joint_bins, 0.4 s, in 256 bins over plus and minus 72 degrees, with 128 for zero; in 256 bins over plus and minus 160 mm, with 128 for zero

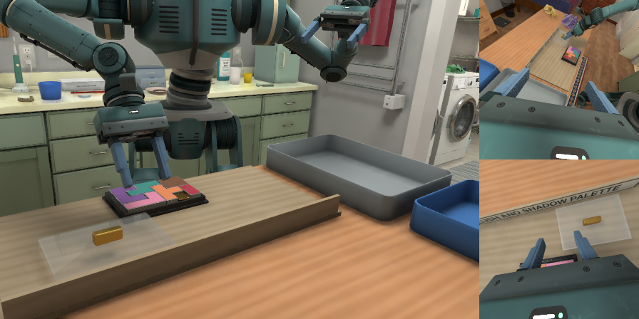R joints 93 40 -114 101 -125 42 58, 566 -140 109, 55 22 -81, 37 -93 0, 57. L joints -28 54 64 137 -63 81 -24, 299 294 331, 50 -69 -53, -80 -60 2, 110. Torso joints 435. Base. Camera 1179 -150 355, -91 25 -33, 25 97 5

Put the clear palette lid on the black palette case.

125 127 127 102 153 115 95 131 128 128 128 128 128 128 128 255 128 128 128 128
